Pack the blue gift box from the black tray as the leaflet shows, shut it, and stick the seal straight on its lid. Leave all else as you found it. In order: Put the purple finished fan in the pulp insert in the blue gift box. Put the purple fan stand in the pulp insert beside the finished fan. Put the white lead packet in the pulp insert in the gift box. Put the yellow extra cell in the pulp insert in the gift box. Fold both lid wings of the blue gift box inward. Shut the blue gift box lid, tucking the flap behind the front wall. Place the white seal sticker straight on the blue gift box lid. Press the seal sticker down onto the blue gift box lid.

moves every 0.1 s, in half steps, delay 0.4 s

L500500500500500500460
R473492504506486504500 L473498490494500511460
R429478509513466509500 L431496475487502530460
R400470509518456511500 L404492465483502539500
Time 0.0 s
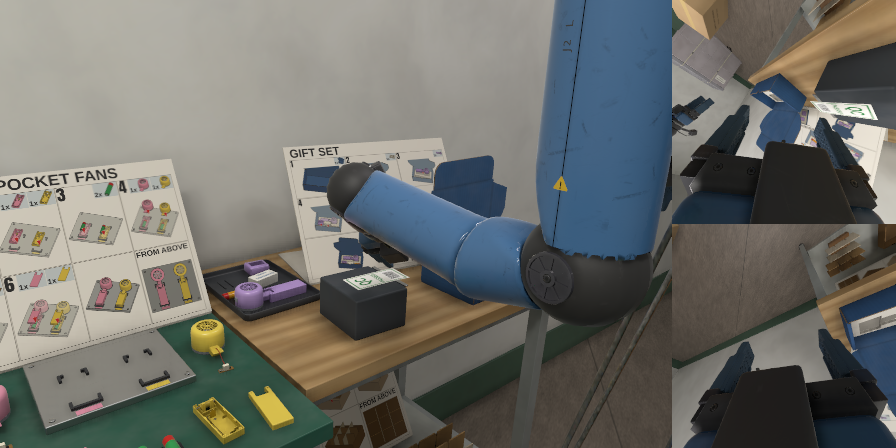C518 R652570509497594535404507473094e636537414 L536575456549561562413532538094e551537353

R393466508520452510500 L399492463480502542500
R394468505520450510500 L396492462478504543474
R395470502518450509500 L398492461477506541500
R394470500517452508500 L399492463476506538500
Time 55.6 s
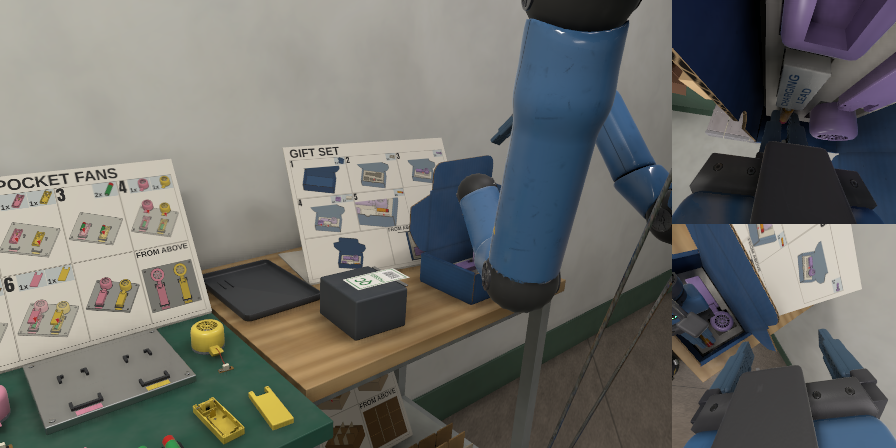C518 R595552548450577540477444580094e649562472 L598605522551577539440500580013e564568419

hold
L500494500
L500466500
L500434500
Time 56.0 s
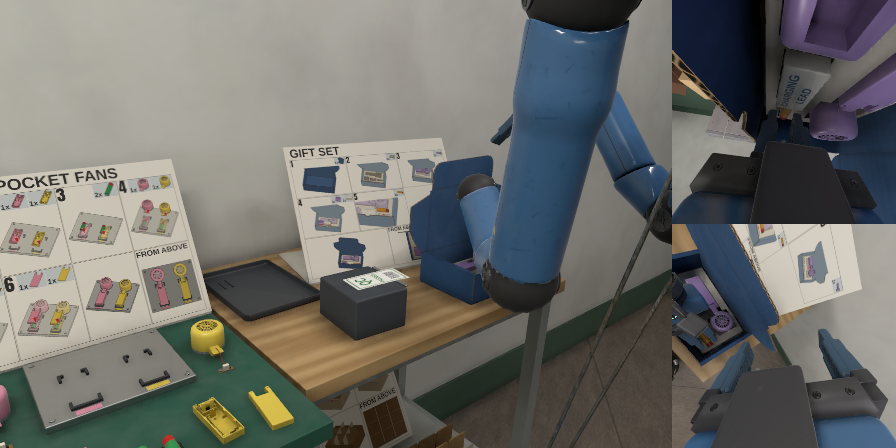C518 R595552548450577540477444580094e649562472 L598605522551577539440500580023e564568419

L500420500
L500426500
L500454500
hold
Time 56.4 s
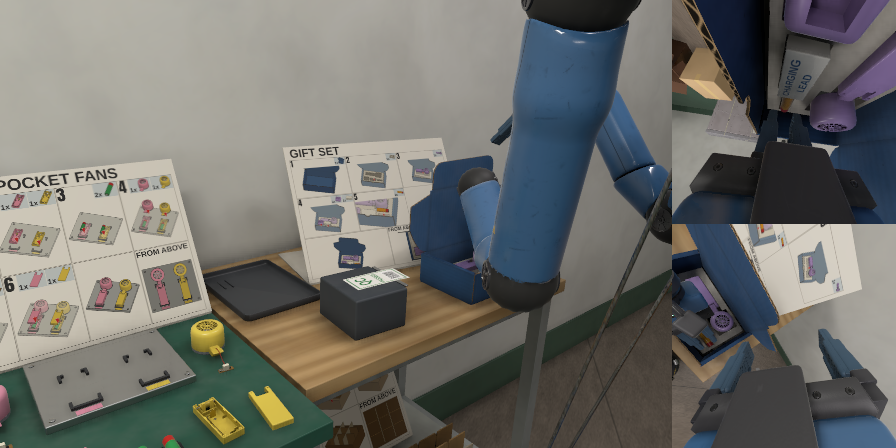C518 R595552548450577540477444580094e649562472 L598597522551577539440499580020e564568420

hold
hold
hold
hold
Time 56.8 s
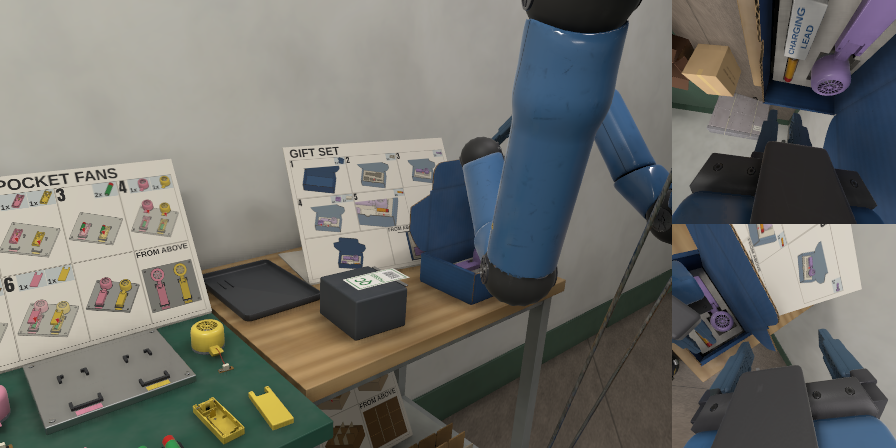C518 R595552548450577540477444580094e649562472 L598587522551577539440499580020e564568423

hold
R500496500 L500496500
R500486500e500486500 L500484500e501486502
R500470500e501470497 L500470500e500468500
R499456498e502458499 L502458499e500458500
R501448497e497456503 L501448497e499456503
R502450499e497456503 L499448498e500458504
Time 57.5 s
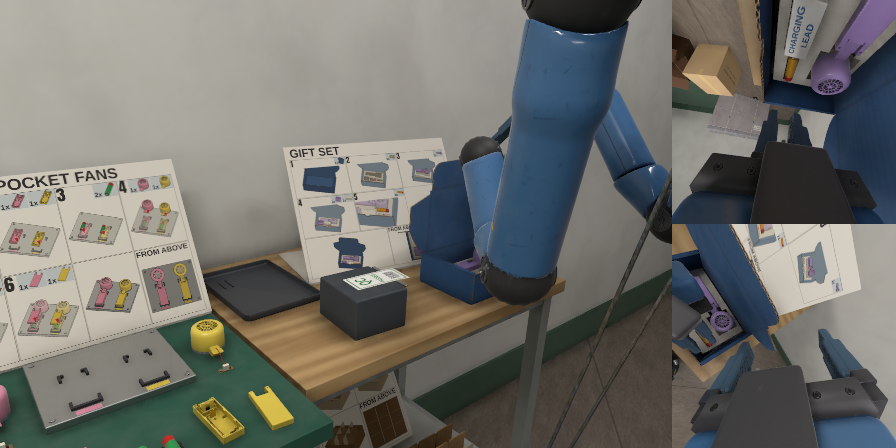C518 R595551548450577540477444580094e648561472 L598586522551577539440500580020e564567423

R500454500e499458503 L500454500e499458503
R500460500e500460500 L500460500e500460500
R500460500e501460497 L500460500e500460500
R500458500e500460500 L500458500e501458502
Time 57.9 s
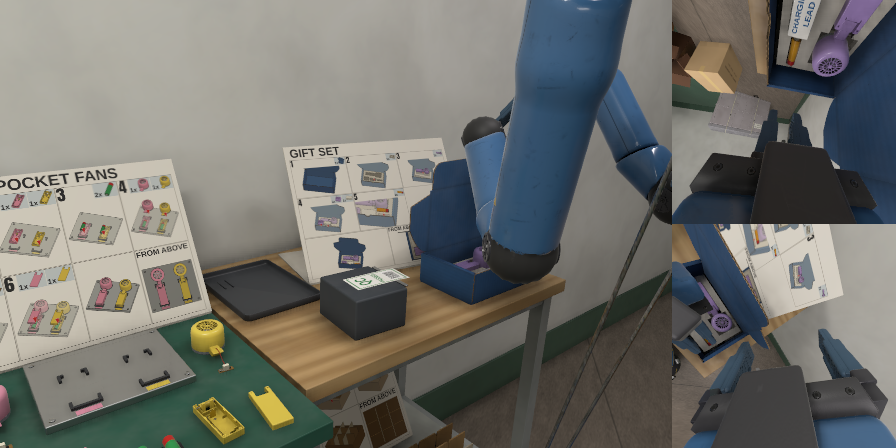C518 R595540548450577540477444579094e648551473 L598575521551577539440500580020e564557424

R500458500e499460498 L500460500e501458502
R499462498e503462497 L500462500e500460500
R500472500e505464491 L500470500e499460498
R500486500e505478491 L500486500e498474496
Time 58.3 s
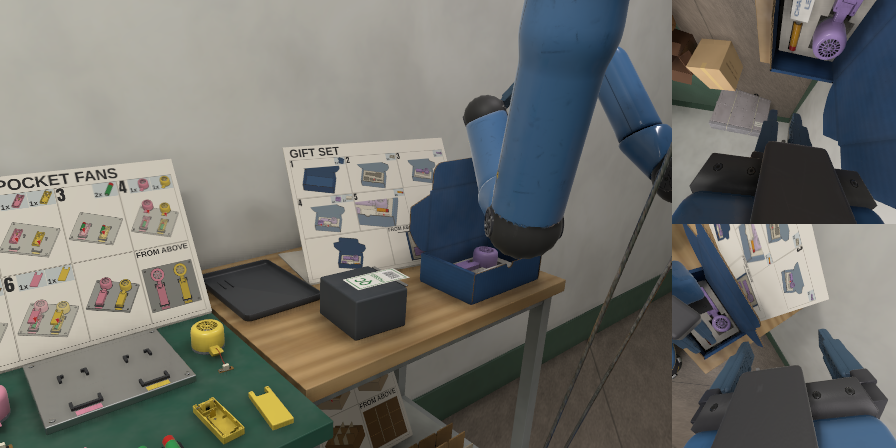C518 R595531548450577540477444580094e648542473 L598566522551577539440500580020e564548424

hold
hold
L500496500
hold
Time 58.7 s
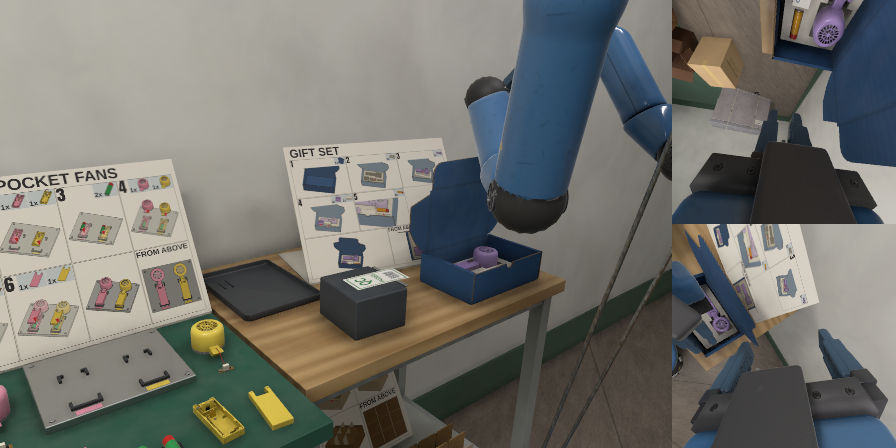C518 R595525548450577540477444580094e649534472 L598560522551577539440500580020e564540423

hold
B500495503
B501485510
B501472518
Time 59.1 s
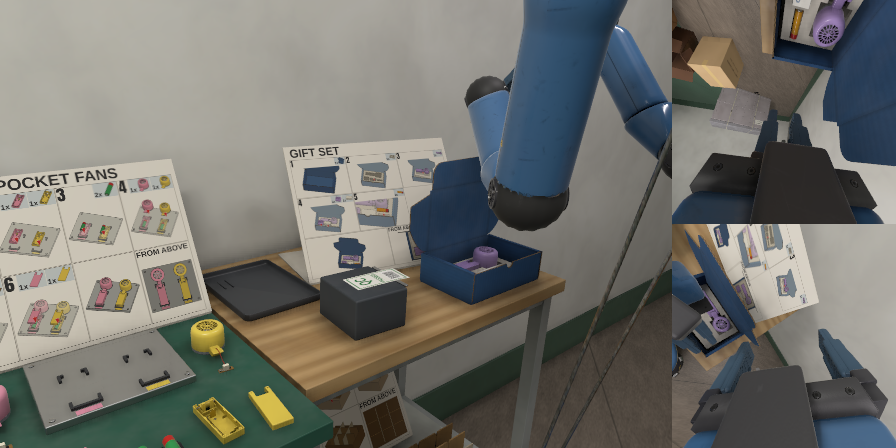C518 R595525548450577540477444580094e649534472 L598560522551577539440500580020e564540423

B501462524
R513500505 B502454529
B503450532
B503451532
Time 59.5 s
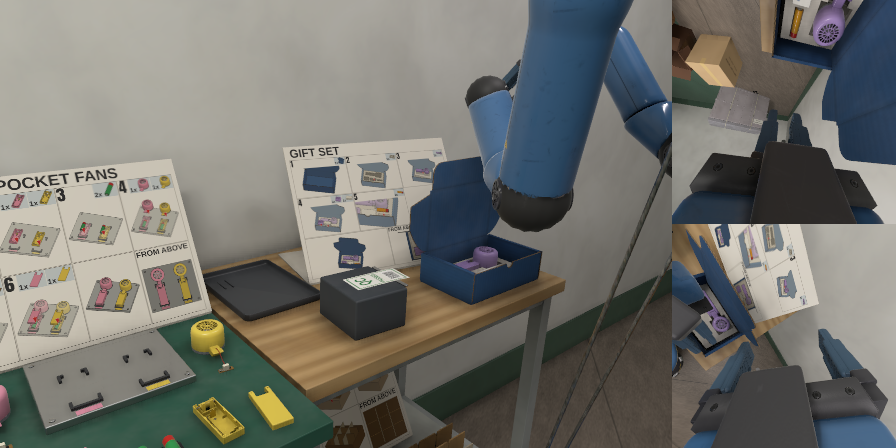C518 R595525549449577538474444579094e652534475 L599560523550576541437500578020e569540424

B502456529
B501465523
B501476516
B501489508
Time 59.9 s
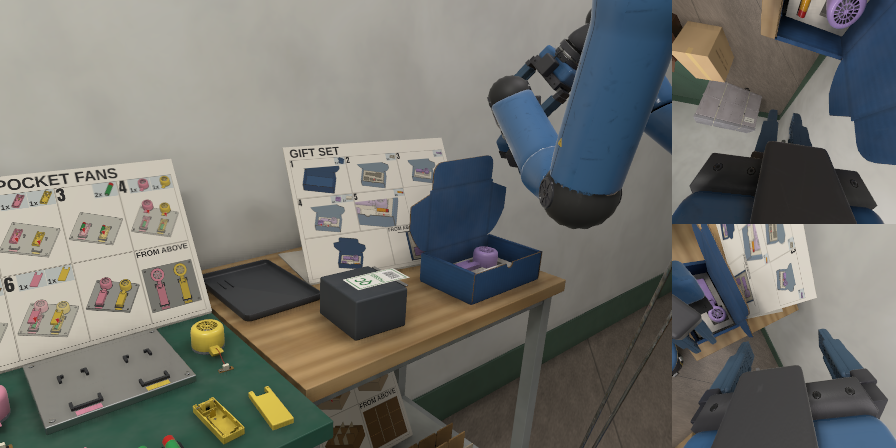C518 R603525555445577533468444576094e665534486 L609560529546577545430499572020e587540427

hold
hold
R489540494490494498460 L473494484512518512504 B500500500
R488580492480488494460 L453490475525536526500
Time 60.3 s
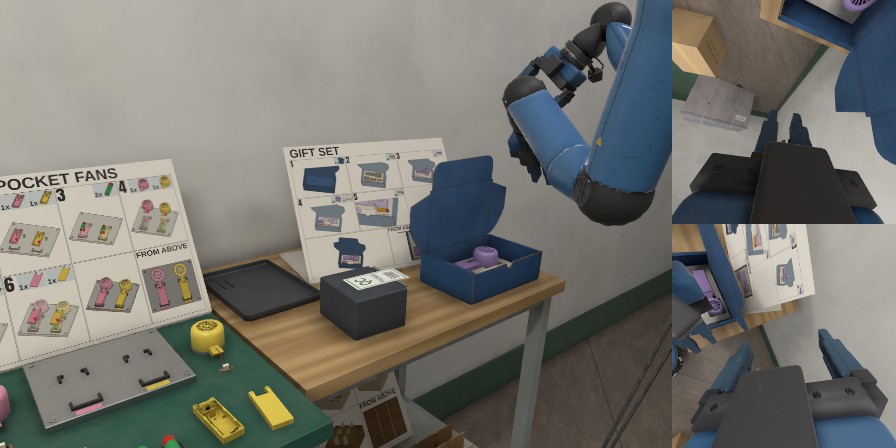C518 R605525558444577530464444574094e671534492 L613560533543577547427499568020e596540430

R490596493474486492460 L448490473530542532500
R489594494475486489460 L448492473529542533500
R488592492475488485460 L446492470526542532500
R489592490474488481464 L444492471525542535500
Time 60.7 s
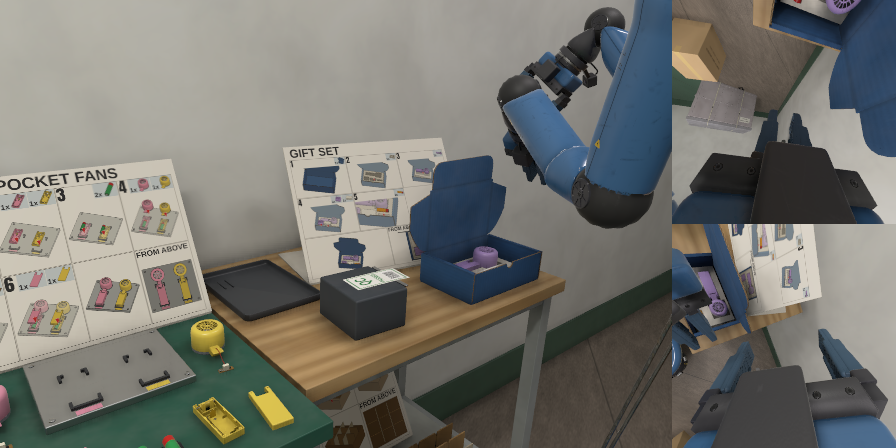C518 R602534557444580522459451577089e671535491 L607559529543576549437486577020e595541427

R491592491475488479500 L443492471525542535500
R497586493478488477500 L444494473523542536500
R500552496487492486500 L446494474521542536500
R502516499496498495500 L447494476521542536500
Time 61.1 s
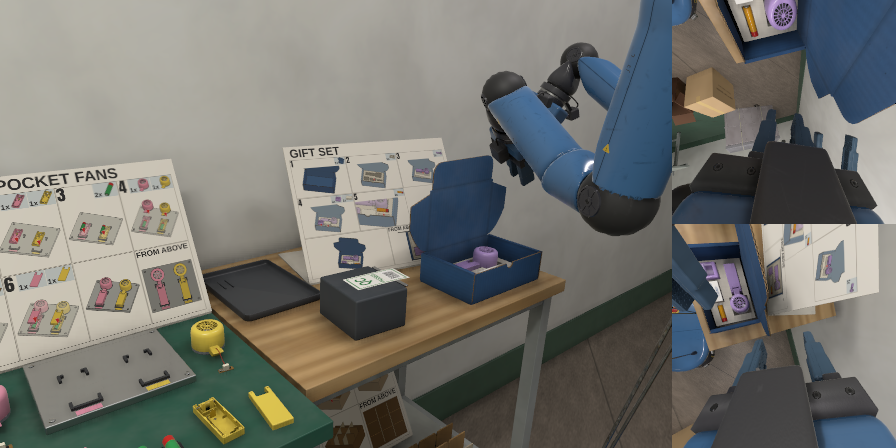C518 R600555555452588500447472580040e670533494 L595557523539576551471457586024e594542422

L445494477522542538500
L443494478522542538500
L443496478521544536500
L444500480519544537500
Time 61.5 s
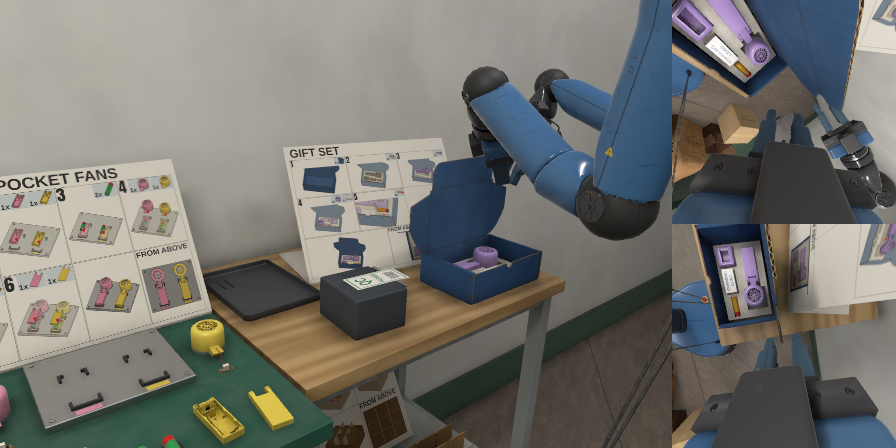C518 R599567554463592487440486579024e666531498 L583556518535577553512440579024e593542420

L443502482519542537500
L445502486519542537500
L448504487518542538500
L448506489518544538500
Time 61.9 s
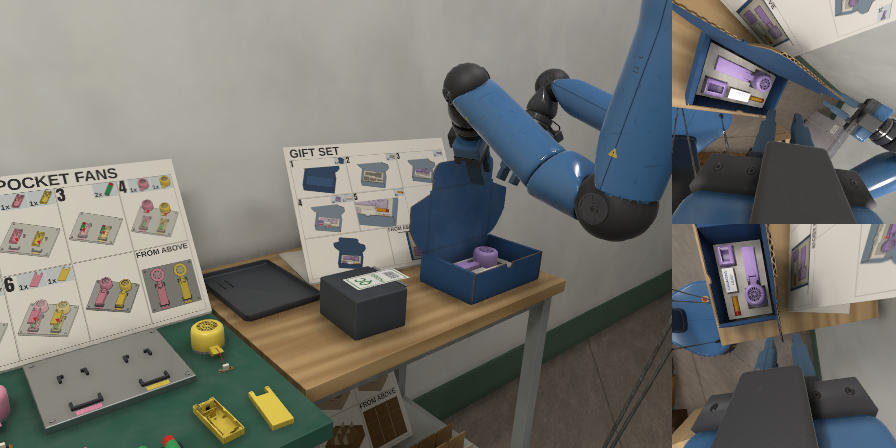C518 R600567554463592488440486579024e666531498 L569555512531578555557439555024e591542419

L448508493518544538500
L449510495515544537500
L452512496512546536500
L453516498512546536500
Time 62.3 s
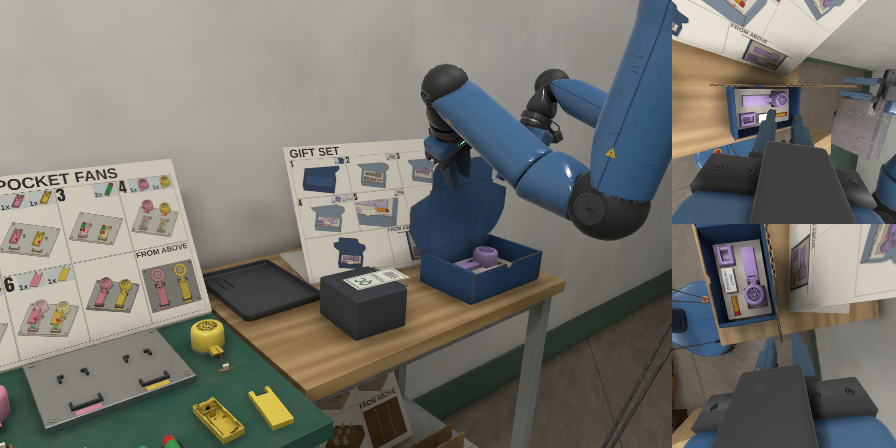C518 R600567554463592488440486579024e666531498 L558556510527578557583451527024e589542420

L458520500511548537500
L464520499506548537500
L471520498503548534500
L475520498500550533500
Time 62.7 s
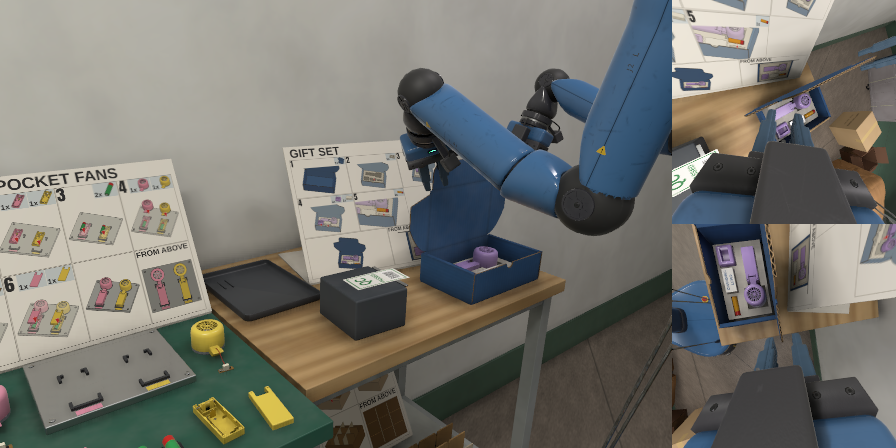C518 R600567554463592488440486579024e666531498 L546559509525579556597479486024e584541422

L481518498497552532500
L488516497495552531500
L491512495491552528500
L496510495489548523500
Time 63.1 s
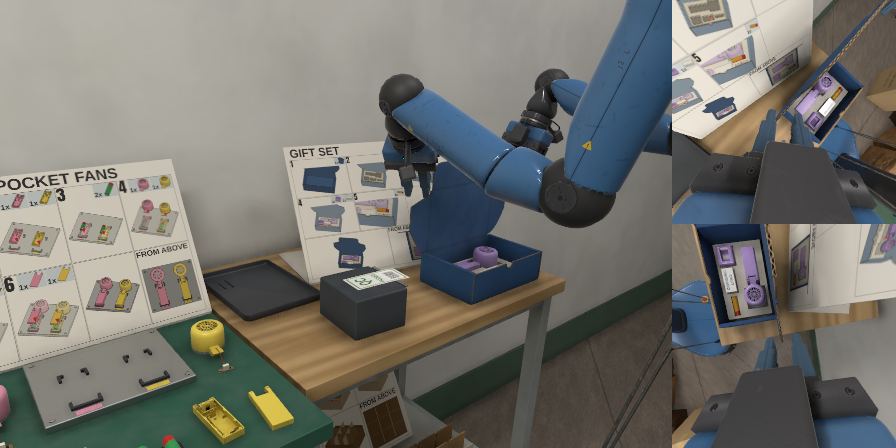C518 R600567554463592488440486579024e666531498 L540564509524585547587503450024e580539426

L498504496493530514500
hold
hold
hold
